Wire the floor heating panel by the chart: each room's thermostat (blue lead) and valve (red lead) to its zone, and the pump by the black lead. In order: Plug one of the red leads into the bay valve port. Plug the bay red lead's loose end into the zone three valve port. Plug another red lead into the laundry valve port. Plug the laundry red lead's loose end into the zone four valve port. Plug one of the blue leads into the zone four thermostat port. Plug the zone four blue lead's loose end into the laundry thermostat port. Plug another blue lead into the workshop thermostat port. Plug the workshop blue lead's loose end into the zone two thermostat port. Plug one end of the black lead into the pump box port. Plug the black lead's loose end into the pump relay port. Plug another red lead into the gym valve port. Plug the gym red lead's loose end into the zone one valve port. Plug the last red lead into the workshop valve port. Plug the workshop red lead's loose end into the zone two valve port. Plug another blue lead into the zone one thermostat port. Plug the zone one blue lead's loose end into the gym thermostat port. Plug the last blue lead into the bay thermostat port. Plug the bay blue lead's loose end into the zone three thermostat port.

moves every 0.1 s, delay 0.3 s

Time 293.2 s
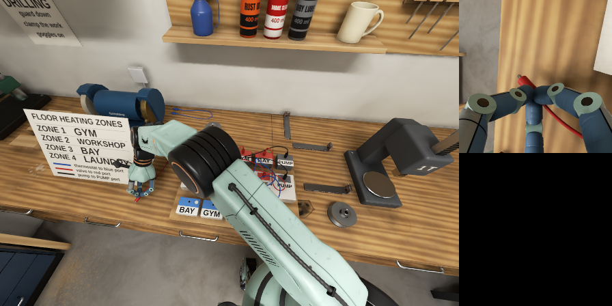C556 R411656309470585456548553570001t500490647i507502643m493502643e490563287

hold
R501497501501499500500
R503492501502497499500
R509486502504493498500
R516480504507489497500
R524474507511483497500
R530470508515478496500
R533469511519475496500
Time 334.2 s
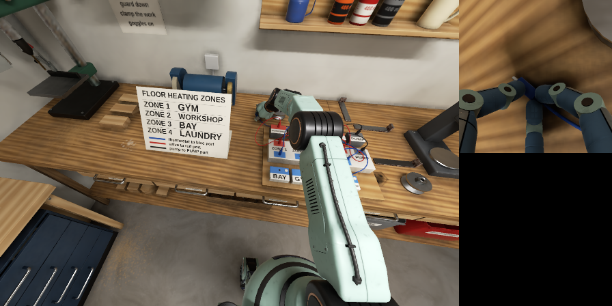C556 R545664430481585550530553421010t500479647i509503645m491503645e556578319

R500495500
R500488500
R500480501
R500478500
R500485500
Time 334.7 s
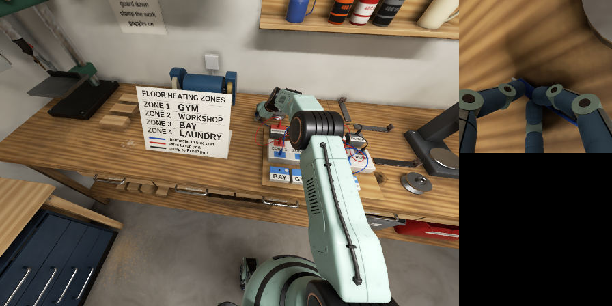C556 R545663430481585550530553421009t500479647i506502644m491504645e556578318

hold
hold
hold
hold
Rt500507500i488494491m514493491
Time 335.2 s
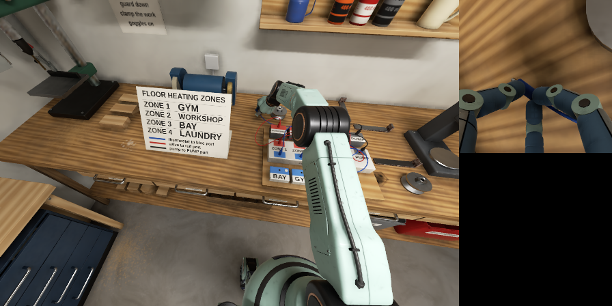C556 R545656430481585550530553421009t500479647i506502644m491504645e556573317

Ri487494490m515493490
Ri487495491m514495491
Rt500507498m512498493
Rt500509497m512499494
Rt500511496
Rt500510495
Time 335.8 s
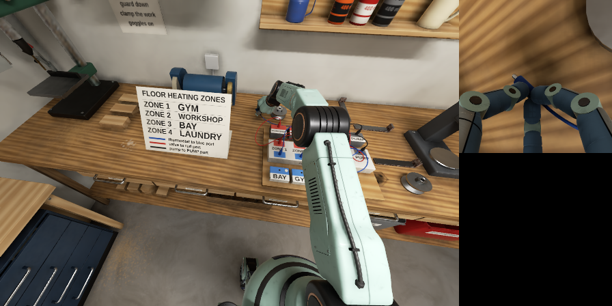C556 R545656430481585550530553421004t500483648i506500643m492500644e556573317

hold
hold
Rt500501502
Rt500501503
hold
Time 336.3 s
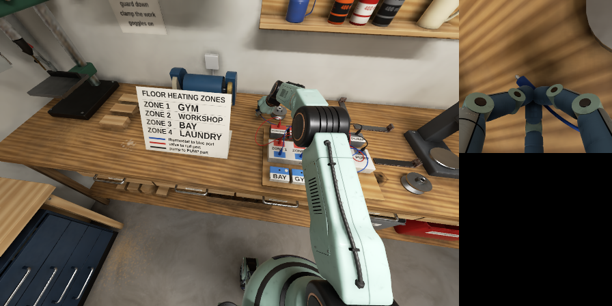C556 R545656430481585550530553421000t500490645i506502644m493502644e556573317

Rt500502501
Rt500503499
Rt500503497
hold
hold
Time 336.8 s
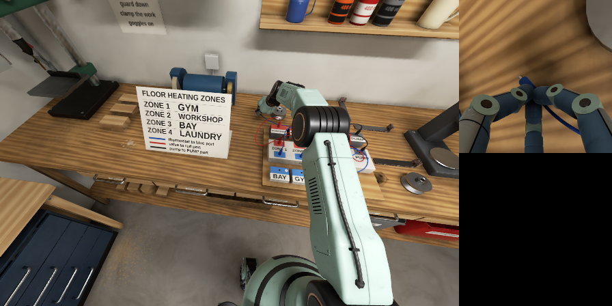C556 R545656430481585550530553421001t500490649i506502644m492502645e556573317

hold
hold
R500495500
R501490500500501499500
R503480500
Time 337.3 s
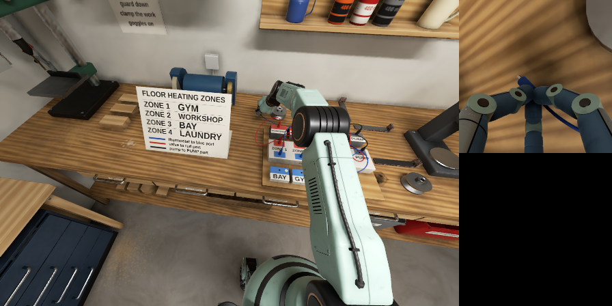C556 R545656430481585550530553421001t500490647i506502644m492502644e556573317

R504470499501501498500
R507459499501501497500
R509452498501500496500
R511452495500496496500
R512456491497491496500
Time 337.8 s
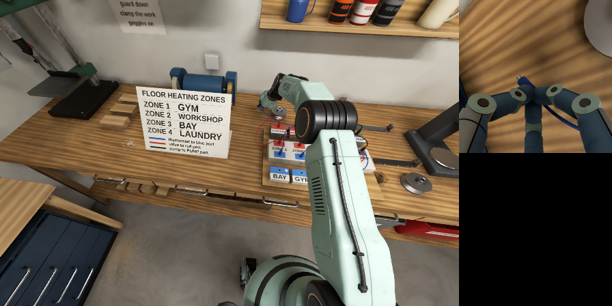C556 R547645430484585551530553421001t500490647i506502644m492502644e556568315

R514462485494483495500
R514468480492477494500
R514473476490472493500
R514477473489468491500
R514479472490466490500
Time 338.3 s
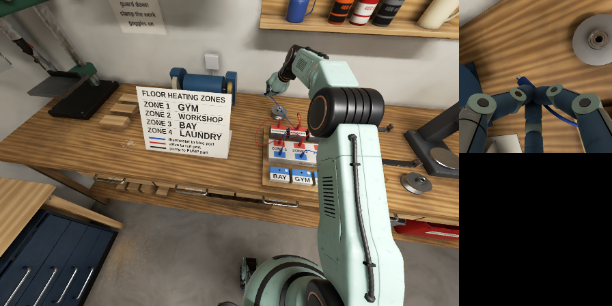C556 R553622424483588544548546426001t500490647i506502644m492502644e558557311

R513480472491467489500
R513480471493467488500
R513479470494466487500
R513479468496466486500
R512480468497466486500
